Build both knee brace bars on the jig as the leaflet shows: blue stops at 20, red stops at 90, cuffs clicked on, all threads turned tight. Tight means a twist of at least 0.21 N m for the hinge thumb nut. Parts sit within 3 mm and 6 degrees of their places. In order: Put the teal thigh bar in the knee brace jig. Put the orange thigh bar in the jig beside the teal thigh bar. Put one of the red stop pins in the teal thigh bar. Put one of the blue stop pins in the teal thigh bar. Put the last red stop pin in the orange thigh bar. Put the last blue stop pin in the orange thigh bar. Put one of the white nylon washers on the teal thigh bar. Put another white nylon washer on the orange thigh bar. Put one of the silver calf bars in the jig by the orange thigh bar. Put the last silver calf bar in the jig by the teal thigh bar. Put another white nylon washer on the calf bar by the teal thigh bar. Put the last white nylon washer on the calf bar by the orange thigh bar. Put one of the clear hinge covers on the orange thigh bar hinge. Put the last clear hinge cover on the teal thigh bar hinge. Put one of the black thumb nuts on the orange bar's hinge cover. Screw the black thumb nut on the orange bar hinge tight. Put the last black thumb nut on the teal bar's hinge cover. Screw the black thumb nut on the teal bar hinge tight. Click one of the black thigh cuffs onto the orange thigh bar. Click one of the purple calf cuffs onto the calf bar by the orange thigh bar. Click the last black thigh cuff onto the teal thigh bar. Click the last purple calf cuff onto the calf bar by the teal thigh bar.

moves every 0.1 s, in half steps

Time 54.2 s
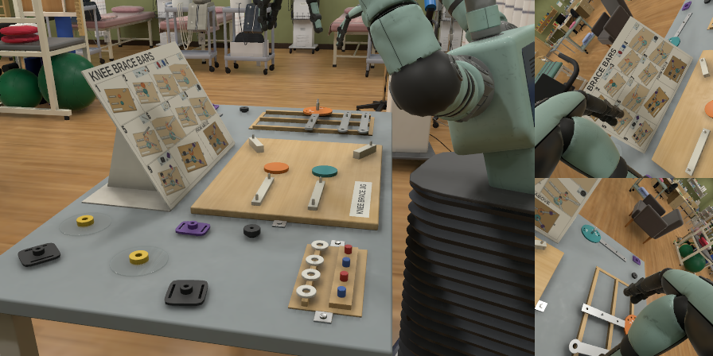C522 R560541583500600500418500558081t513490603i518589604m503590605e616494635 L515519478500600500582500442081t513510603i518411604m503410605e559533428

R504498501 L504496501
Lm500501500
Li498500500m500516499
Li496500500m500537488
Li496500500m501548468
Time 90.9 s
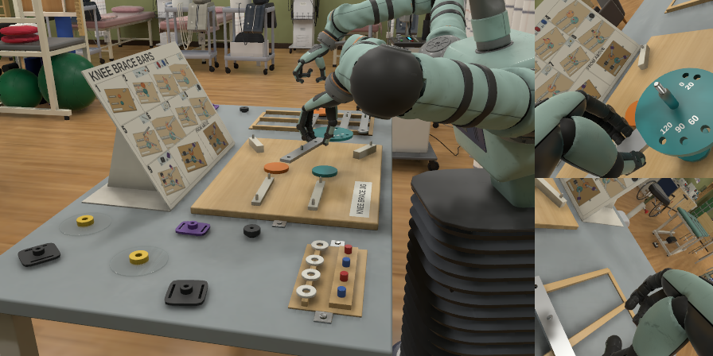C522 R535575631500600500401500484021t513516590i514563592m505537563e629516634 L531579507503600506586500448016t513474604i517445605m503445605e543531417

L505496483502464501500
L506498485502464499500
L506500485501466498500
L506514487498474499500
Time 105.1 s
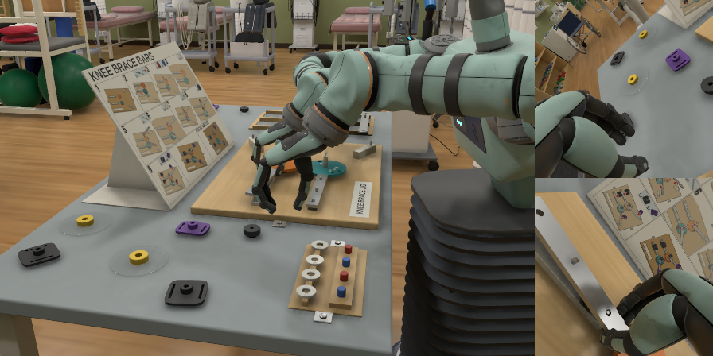C522 R506596509501599511402499519016t515525605i516554605m504553605e535555575 L510575422500600500600500498024t513479605i518442605m503442606e596526380

Rt501524491i501487495m500492496
hold
hold
R501496502500498500500
R499496502500494500500
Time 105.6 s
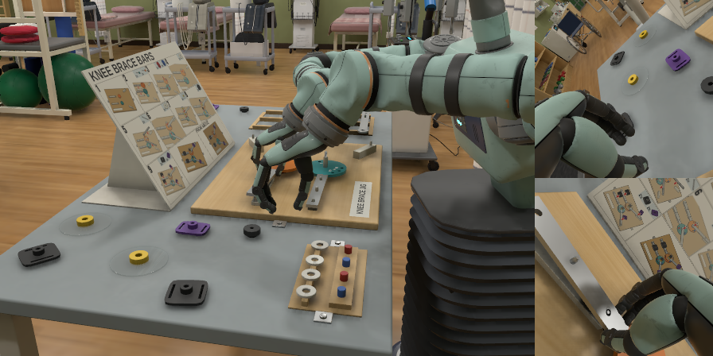C522 R506596510501599511402499518016t515525605i518554604m503554605e535555575 L510575422500600500600500498024t513479605i518442605m503442606e596526380

R501496502500492500500
R501496502500492500500
R502496501500494500500
R504496501500494500500t500523491
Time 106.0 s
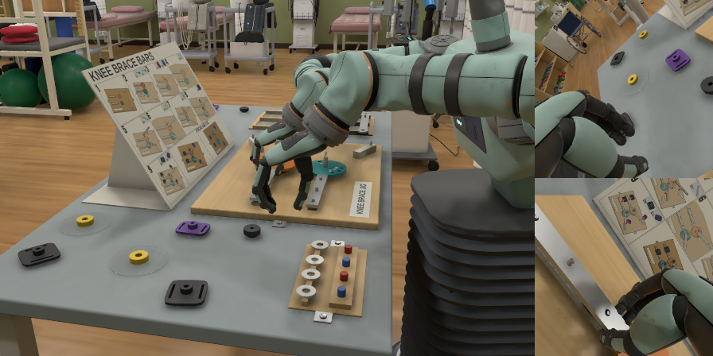C522 R505596509501599511401499513016t515525605i518554604m503554605e535557577 L510575422500600500600500498024t513479605i518442605m503442606e596526380

hold
R501496502499498502500
hold
R504496501500500500500
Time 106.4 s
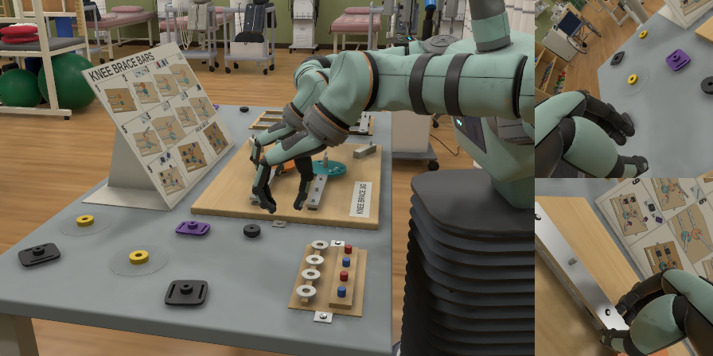C522 R505596510500599510401499511016t515525605i518554604m503553605e535557577 L510575422500600500600500498024t513479605i518442605m503442606e596526380

R504496501500502500500
hold
hold
hold
Rt499523491
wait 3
R504498501
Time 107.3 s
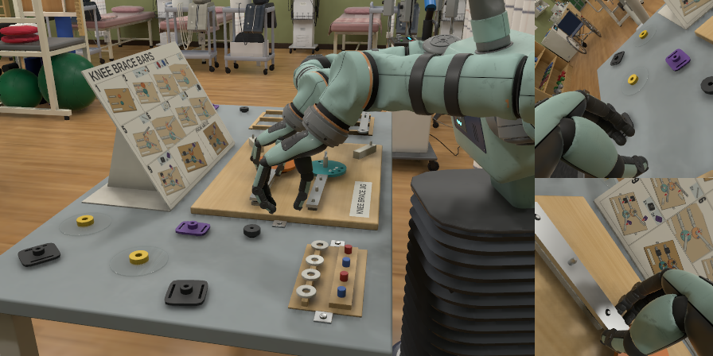C522 R505596509500599510401499512016t514525604i518554604m503553605e535557577 L510575422500600500600500498024t513479605i518442605m503442606e596526380

R504502501
R502502501
R502502501t498518494i499489497m500494498
R504500501500500500500t499506498i500496499m500498499
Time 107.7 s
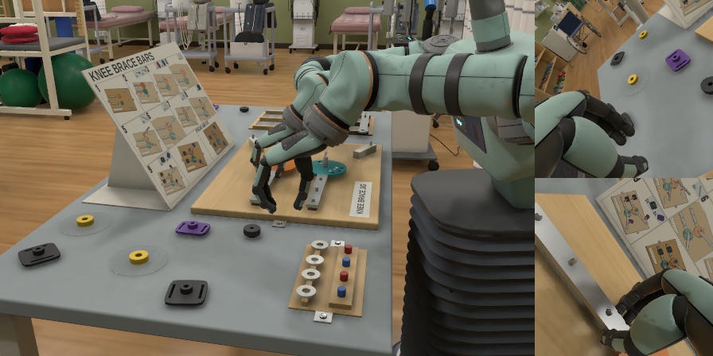C522 R505598509500599510401499512017t514525604i517555605m503554605e535558577 L510575422500600500600500498024t513479605i518442605m503442606e596526380

Rt500499500i500501500m500501500
Rt501498500
Rt500498500i500501500m500501500
Rt500498500i500502500m500502500
Rt500496500i500504500m500504500
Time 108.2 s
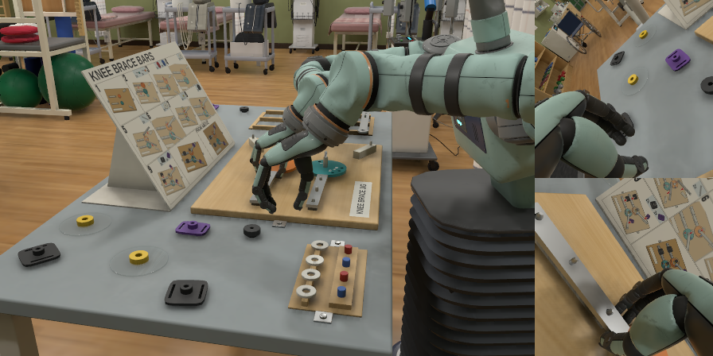C522 R506598509500599511401499512022t514522604i518558605m503557605e535558577 L510575422500600500600500498024t513479605i518442605m503442606e596526380

R501496502
Rt500496500e501510498
Rt499498500i500500501
R504492501i500499500m500501500
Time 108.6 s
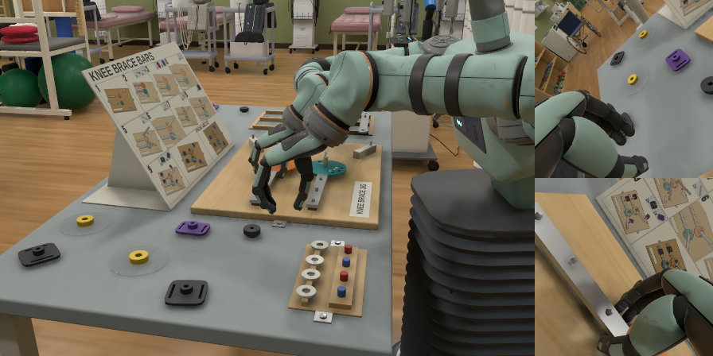C522 R505598509500599511401499512029t514519604i518560605m503559605e535559577 L510575422500600500600500498024t513479605i518442605m503442606e596526380

R504470501i500499500
R501446502
R502426509i500501500
R501420519t499498500i500503500m500503500e501450513
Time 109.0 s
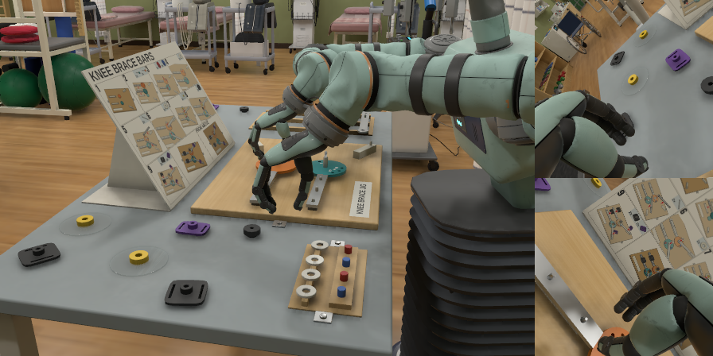C522 R506585510500599510401499512029t513518604i518560605m503560605e535550577 L510575422500600500600500498024t513479605i518442605m503442606e596526380

R499438543498500499500e507474537
R496462569498498499500e513496561
R494482594498498499500e521514584
R492490606498498499500t500499500e532526596
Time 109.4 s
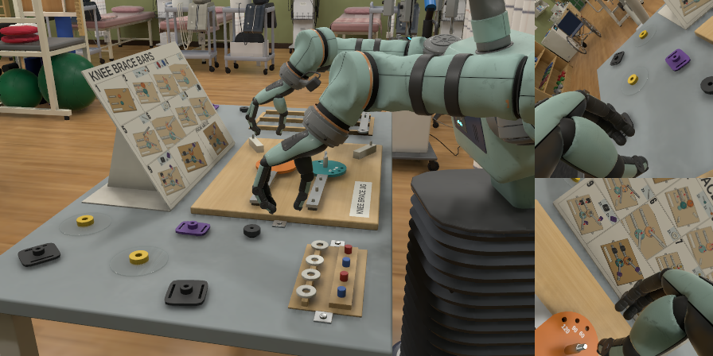C522 R504578527500600508401499511033t512517604i518562605m503563605e538548591 L510575422500600500600500498024t513479605i518442605m503442606e596526380

R492492608498496499500e541530594
R494492608498496499500e548530592
R494494608496498499500
R491494609496498499500
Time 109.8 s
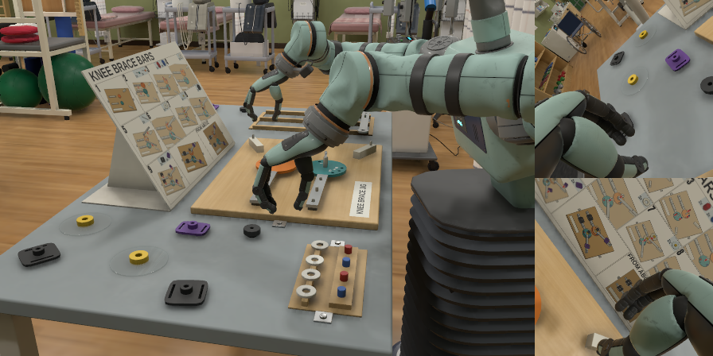C522 R502577551500600505400500508034t512516604i518562605m503563605e549553612 L510575422500600500600500498024t513479605i518442605m503442606e596526380

R491494609498496499500
R493494610498496499500e567518566
R494494608498498499500e566514557
R492494608498498499500e564506548
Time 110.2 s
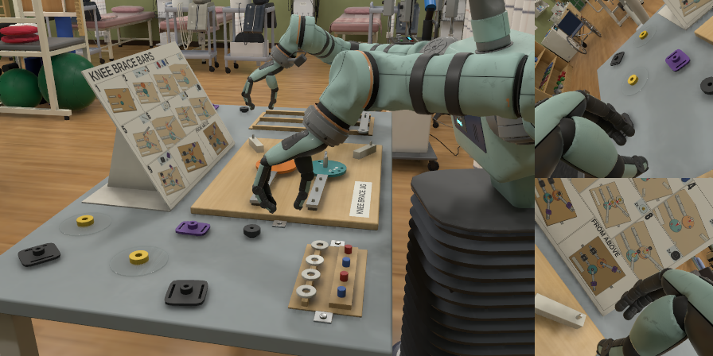C522 R500576575500600503400500505034t512516604i518562605m503563605e564556628 L510575422500600500600500498024t513479605i518442605m503442606e596526380

R492494608498496499500e563502542
R494492608498496501500e562500537
R492494606498498501500e552500529
R492494599498498499500e539502519
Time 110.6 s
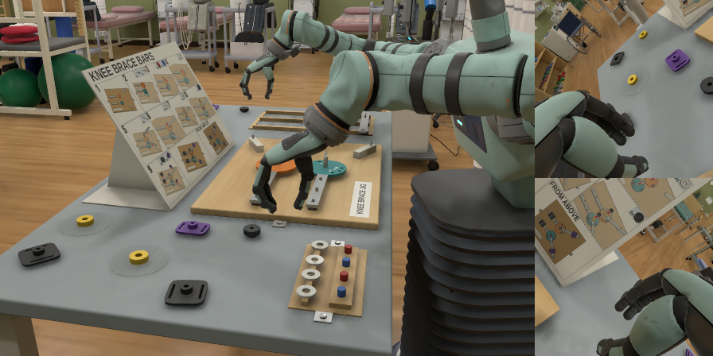C522 R497575599500600500400500503034t512516604i518562605m503563605e579556637 L510575422500600500600500498024t513479605i518442605m503442606e596526380

R496494578500498500500e526500511
R498496553
R501496527500500500500
R502498507
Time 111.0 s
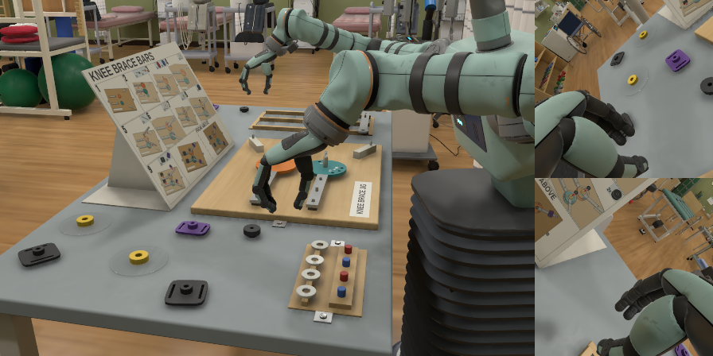C522 R497575609500600499400500502034t512516604i518562605m503563605e584555639 L510575422500600500600500498024t513479605i518442605m503442606e596526380

hold
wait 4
R502498499
hold
hold
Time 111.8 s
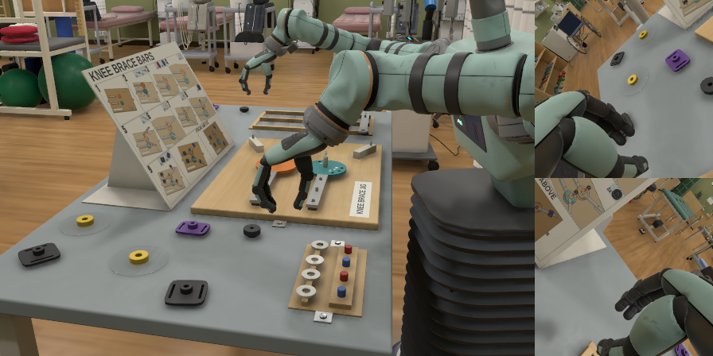C522 R497575609500600500400500502034t512516604i518562605m503563605e584555639 L510575422500600500600500498024t513479605i518442605m503442606e596526380

hold
B497501498
B486504491
B473508481
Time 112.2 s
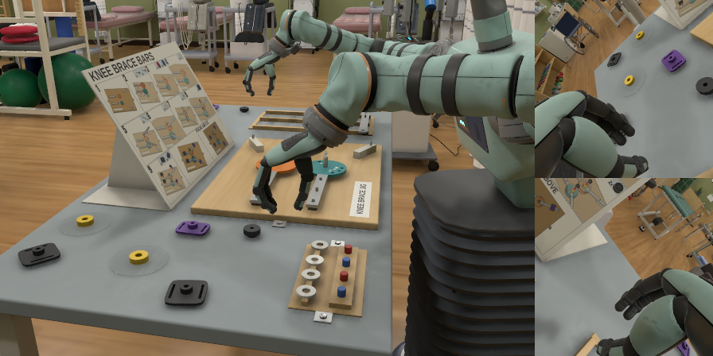C522 R499576610501600500400501503034t512516604i518562605m503563605e588555639 L511576423501600500600499497024t513479605i518442605m503442606e597526380

B461512473
B452515467
B447516463
R499498498 B447516463
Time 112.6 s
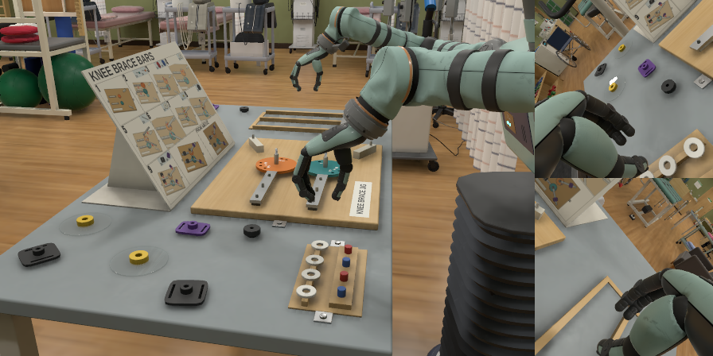C522 R536575617500600500401500514034t512516604i518562605m503563605e621555637 L527574430500600500599500486024t513479605i518442605m503442606e605526378

B451516466
B459513471
B470509478
B483505488
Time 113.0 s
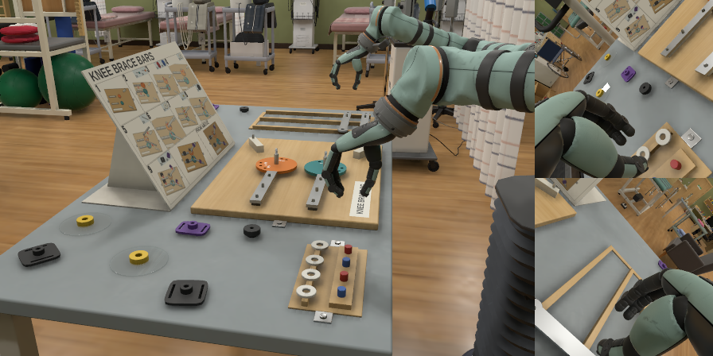C522 R561575619500600500402500522034t512516604i518562605m503563605e650556631 L537575434500600500598500478024t513479605i518442605m503442606e610526376

hold
hold
hold
hold
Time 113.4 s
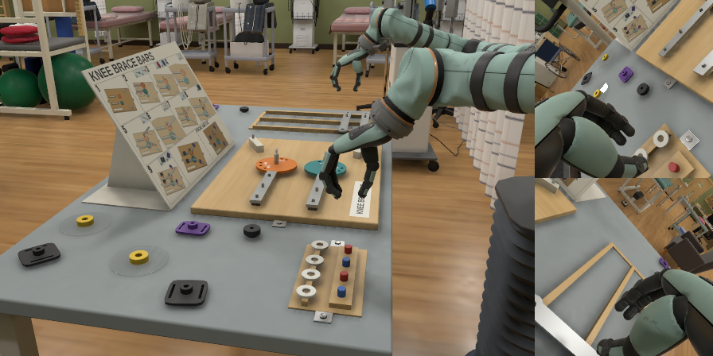C522 R560576620501600500403501522034t512516604i518562605m503563605e652556631 L536576435501600500597499478024t513479605i518442605m503442606e611526375

hold
hold
hold
hold
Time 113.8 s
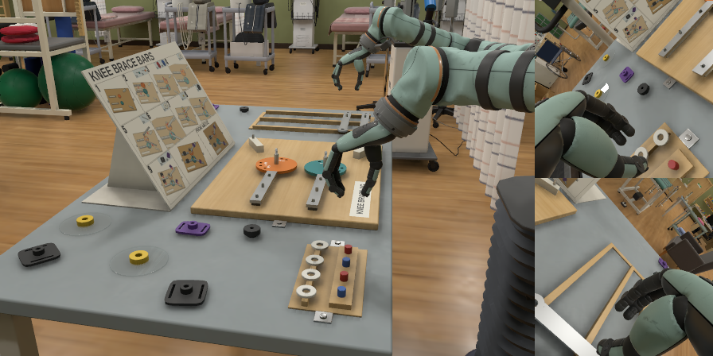C522 R561575619500600500402500522034t512516604i518562605m503563605e652555631 L536575434500600500598500478024t513479605i518442605m503442606e611526375

Lt500501500i500499500
Lt500508501i500491501m500495500
Lt500519501i501480501m501485501
Lt500526500i502475500m502479502
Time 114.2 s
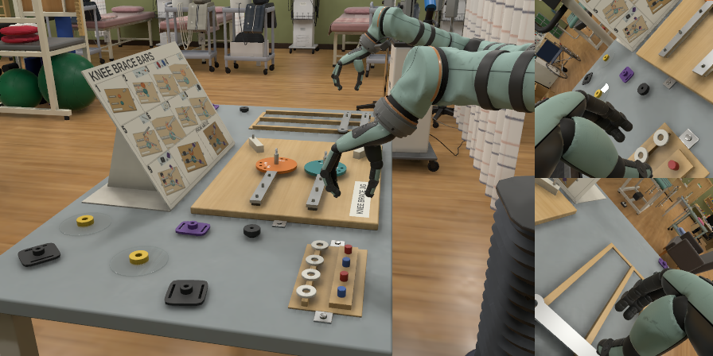C522 R561575619500600500402500522034t512516604i518562605m503563605e652555631 L536575434500600500598500478045t512490606i518429607m504434606e611526375

Lt501522499i502477498m502477501
Lt500517497m502480498
hold
Lm500494498
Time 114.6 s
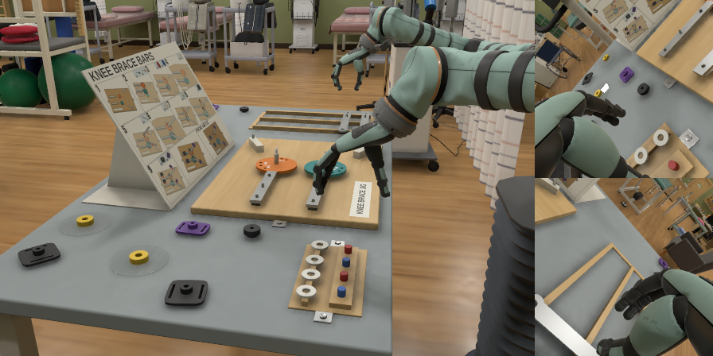C522 R561575619500600500402500522034t512516604i518562605m503563605e652555631 L536575434500600500598500478081t513510604i520411605m506411605e611526375

hold
L502506499t500494501i500505501m500506500
L502526499t500488501i500511501m500511500
L501544498t500488501i500513500m500512500
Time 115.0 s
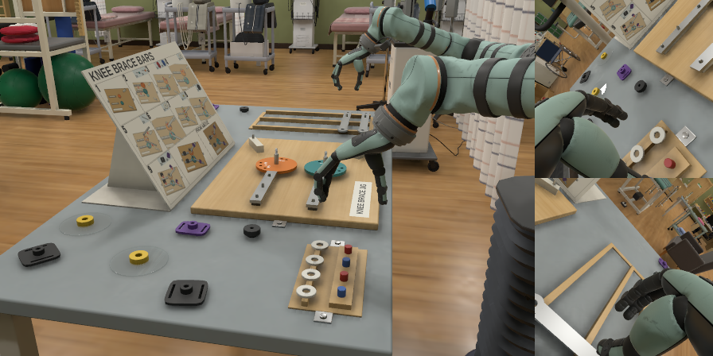C522 R561575619500600500402500522034t512516604i518562605m503563605e652555631 L536579434500600500598500478072t513503605i520419606m505418605e611526375

L498556499t500487500i500511500m500512500
L500556500500498500500t500488500i500510500m500512500
L501544498t500487500i500512500m500512500
L502526499t500487500i500511500m500512500
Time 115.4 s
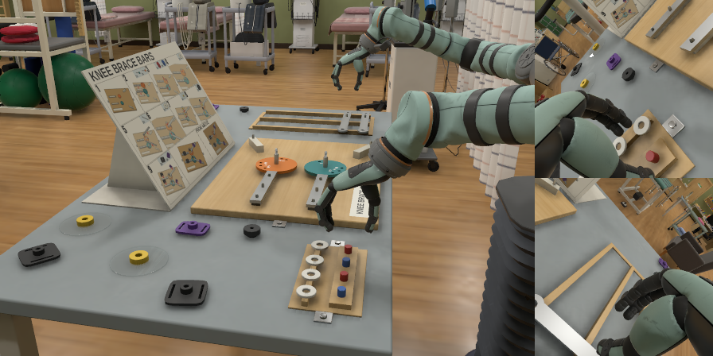C522 R561575619500600500402500522034t512516604i518562605m503563605e652555631 L536591434500600500598500479044t513489605i520433606m505432605e608529375

L502508501t500488500i500511500m500512500
Lt500497500i500501500m500502500
Lt501490498i500505499m500505499
Lt500498500i500503500m500503500
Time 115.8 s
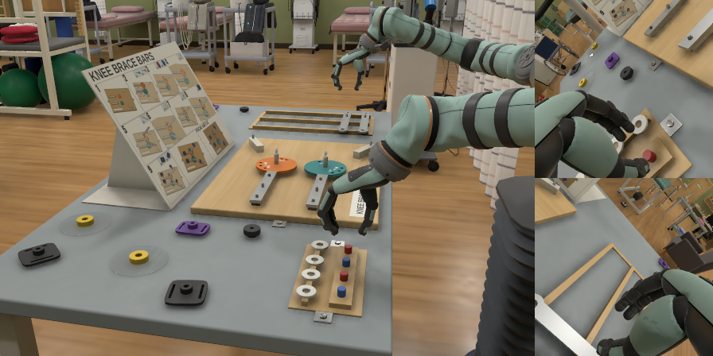C522 R561575619500600500402500522034t512516604i518562605m503563605e652555631 L536591434500600500598500479027t513479604i520440605m505440605e608529376

Lt500495499i500505499m500504499
Lt500503500i500499500m500500501
L503508497t500498500i500501500m500501500
L505524495t501492498i499504499m500504499
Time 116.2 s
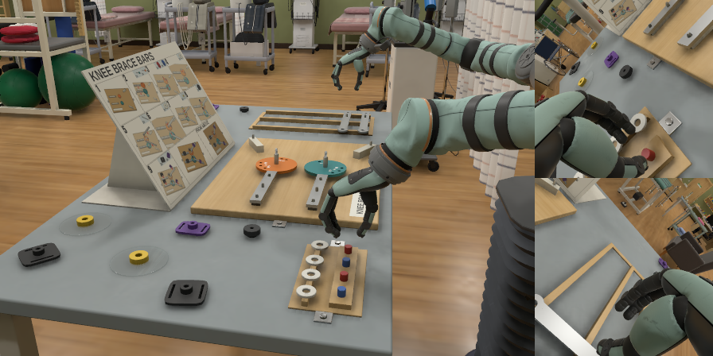C522 R561575619500600500402500522034t512516604i518562605m503563605e652555631 L536593434500600500598500479024t513478604i520442605m505442605e608529375

L505532497t500502501i500499501m500501500
L503528497t500503500i500500501
L502516499499500502500t499505502i501498501
Lt500502501
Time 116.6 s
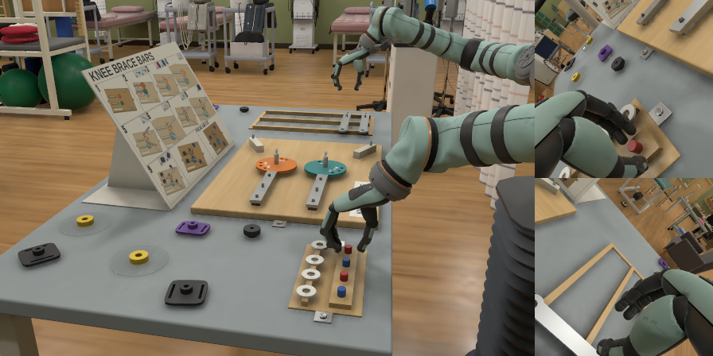C522 R561575619500600500402500522034t512516604i518562605m503563605e652555631 L536599433500600500598500479024t513479604i520442606m505443605e607531376

L502498501
Lt500498500i500503500m500501500
Lt500493500i500506500m500505500
Li500506500
Lt500494500i500507500m500505500
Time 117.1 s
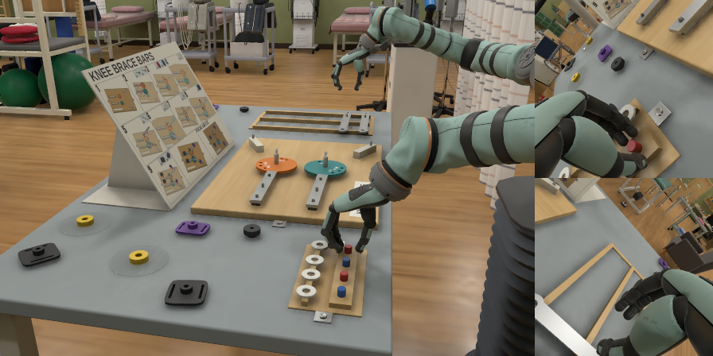C522 R561575619500600500402500522034t512516604i518562605m503563605e652555631 L536599433500600500598500479016t513475605i520447606m505446605e607531376

Lt500494500i500507500m500505500
Lt500494500i500507500m500505500
Lt500494500i500507500m500505500
Lt500498499i499503499m500501500
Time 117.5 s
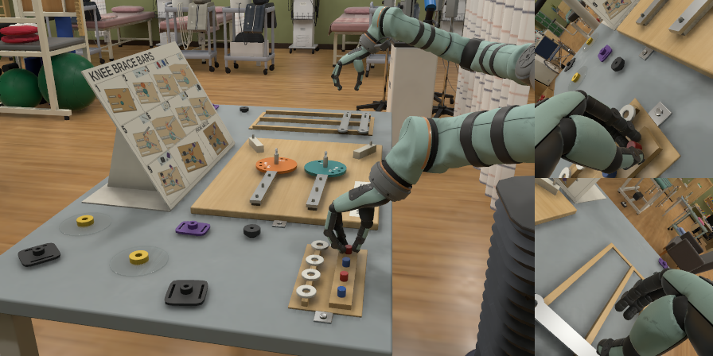C522 R561575619500600500402500522034t512516604i518562605m503563605e652555631 L536599433500600500598500479006t513470606i521453607m505451606e607531376

Lt500494497i499504498m500502498
Lt501491497i498505498m500503498
Lt501492497i499501498
L502480499t501493498m500502499
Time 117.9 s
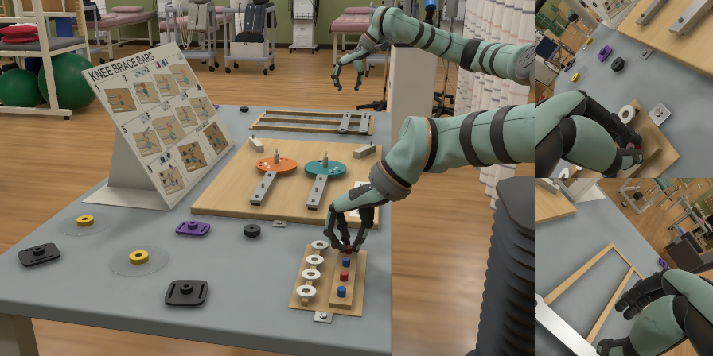C522 R561575619500600500402500522034t512516604i518562605m503563605e652555631 L536599434500600500598500479004t512470605i520455606m506451605e607531376

L502456499
L503434511500498500500i499503499
L503420526500496500500m500503499
L505428549500494500500m500504499
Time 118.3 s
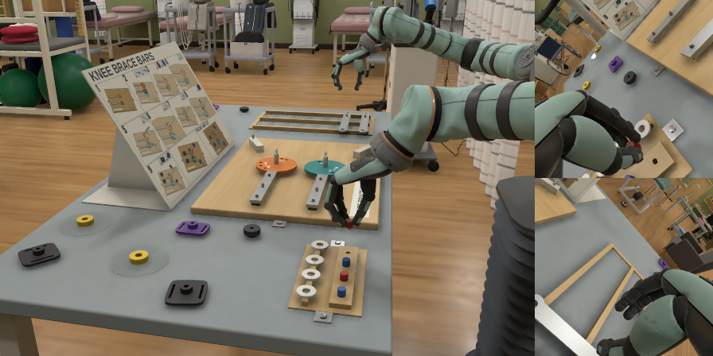C522 R561575619500600500402500522034t512516604i518562605m503563605e652555631 L536586436499600500598501480005t512469604i520453606m506450605e608528376

L508448572500492500500i499504498
L509470589500490500500t501493498m499504498e427504542
L509486598500488500500e414506558
L510496600500486500500e413502570
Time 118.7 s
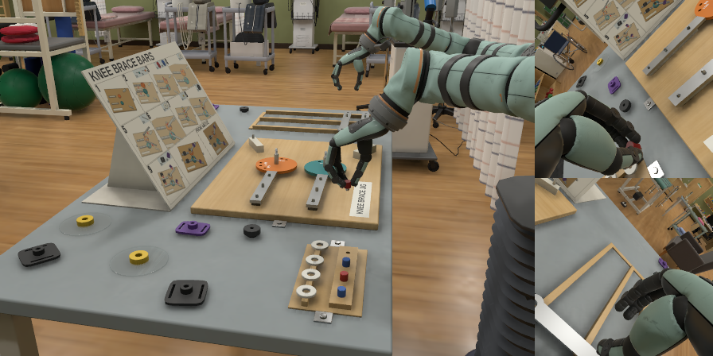C522 R561575619500600500403500522034t512516604i518562605m503563605e652555631 L538579455500600500599500488004t512469604i520454605m505451605e594529384

L510498602502486501500e414502581
L510496602502488501500
L510496600500488500500
L510498600500488500500
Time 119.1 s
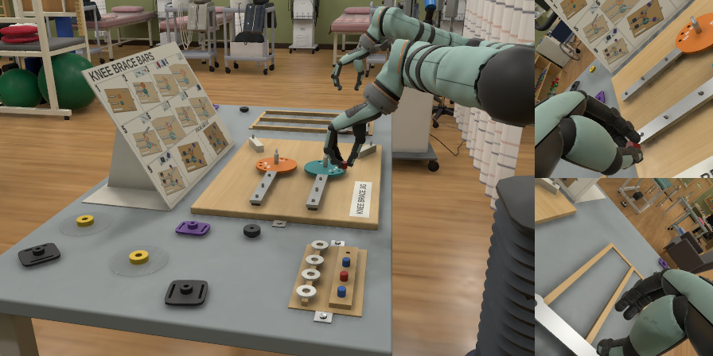C522 R561575619500600500403500522034t512516604i518562605m503563605e652555631 L540579478500600500600500498004t512469604i520454605m505451605e576528404

L510498600502488501500
L511498598502488501500
L511498598499488502500
L510504587501488502500
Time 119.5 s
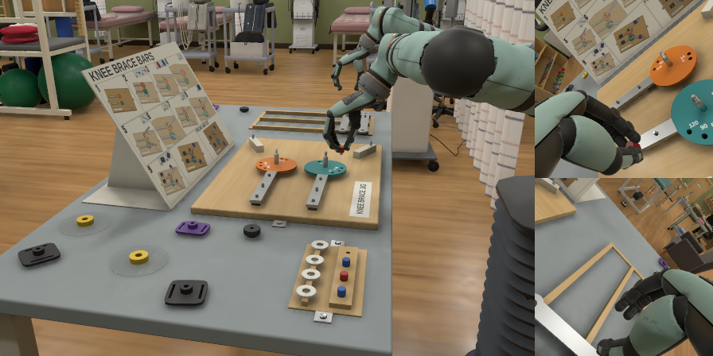C522 R561575620500600500403500522034t512516604i518562605m503563605e652555631 L541579501500600499600500508004t512469604i520454605m505451605e568525428

L509512569502490501500
L507524543
L505532520502498501500
L501524504
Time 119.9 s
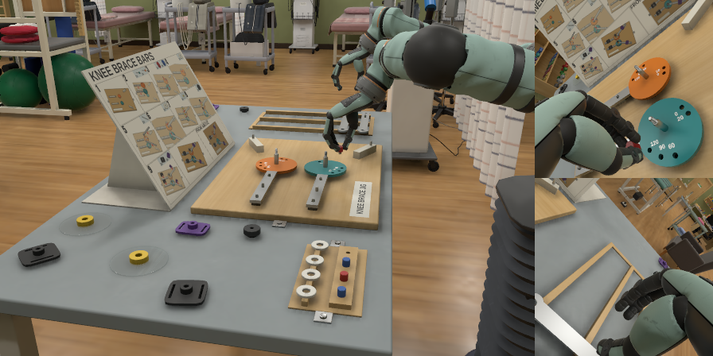C522 R561575620500600500403500522034t512516604i518562605m503563605e652555631 L542584512500600499599500513004t512469604i520454605m505451605e566527441

L502508499
hold
hold
L501498498
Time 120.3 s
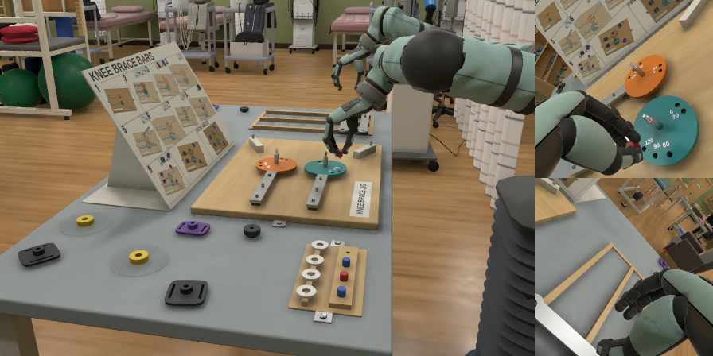C522 R561575620500600500402500522034t512516604i518562605m503563605e652555631 L542586512500600500599500513004t512469604i520454605m505451605e565528441

L501498498
L501502498
L502516499
L502528499
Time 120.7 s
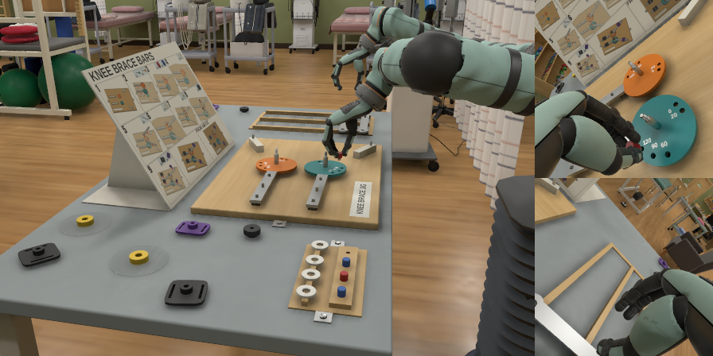C522 R561575620500600500402500522034t512516604i518562605m503563605e652555631 L542588512500600500599500513004t512469604i520454605m505451605e565529442

L502528499
L502522499
L502516499
L502512499
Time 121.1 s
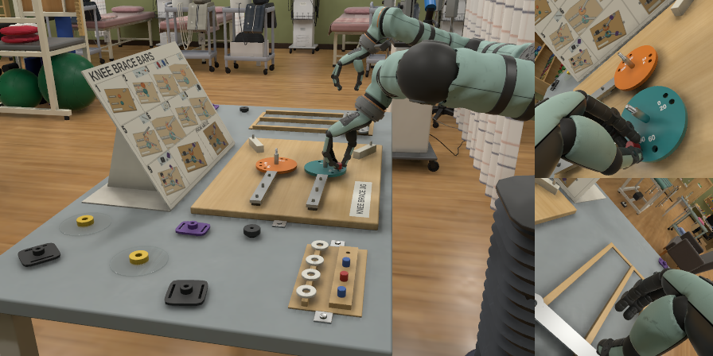C522 R561575620500600500402500522034t512516604i518562605m503563605e652555631 L542594513500600500599500513004t512469604i520454605m505451605e564533442

hold
L501498498
hold
hold
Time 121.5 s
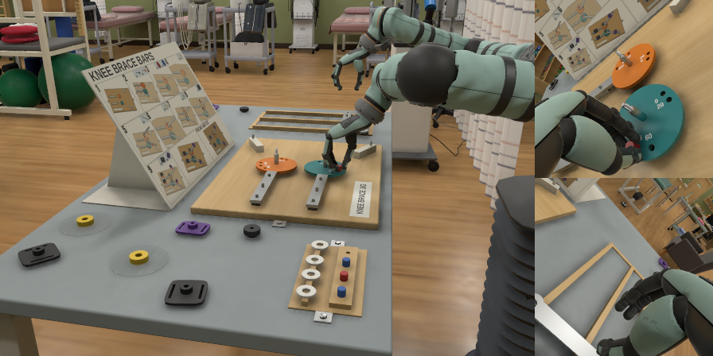C522 R561575620500600500402500522034t512516604i518562605m503563605e652555631 L542594513500600500599500513004t513469604i520454605m505451605e564533443

hold
hold
L501498496
L502498494
